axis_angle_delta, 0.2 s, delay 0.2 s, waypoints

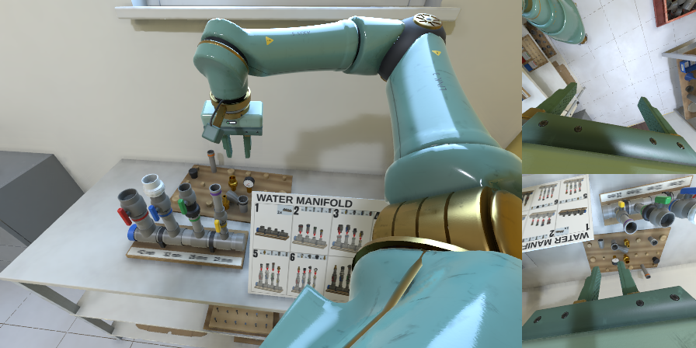R 418 -308 377, 17 -19 -97, 74 67 0, 31. L 212 580 529, 0 0 -100, 0 100 0, 110. Base. Head -46 40. Camera 106 -61 641, 53 -55 -64, -72 -70 0

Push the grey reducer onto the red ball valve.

right position: 4.0 -2.9 -2.9; rotation: 0.20 -0.05 -0.98 24.6; gripper: 4.3
left position: 0.0 0.0 0.0; rotation: -0.20 -0.98 0.03 0.1
base: 0.0 0.0 0.0
